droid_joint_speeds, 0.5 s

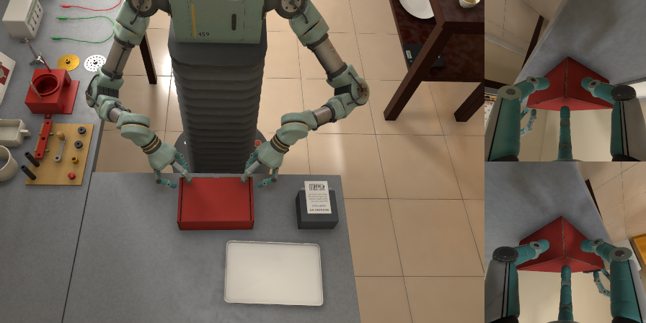R joints 25 31 -29 117 84 -98 -38, 478 -112 78, 32 52 -79, -45 82 36, 53, tips 0 -37 145, 30 18 145, -26 17 145. L joints 34 43 -48 119 77 -79 -32, 473 114 77, 35 -51 -79, 42 83 -36, 58, tips 0 37 147, 32 -18 146, -32 -19 146. Torso joints 488. Base. Camera 1035 40 1236, -47 3 -88, 1 100 4

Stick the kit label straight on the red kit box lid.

[0.37, -0.03, -0.12, -0.21, 0.34, -0.16, -0.12, 0.77, 0.000, 0.027, 0.002, -0.021, -0.013, 0.002, 0.008, -0.008, 0.002, -0.58, 0.29, 0.42, 0.29, -0.57, 0.42, 0.21, 0.77, 0.000, -0.008, 0.000, -0.003, 0.002, 0.002, 0.006, 0.003, 0.000, 0.000, 0.000, 0.000, 0.000]
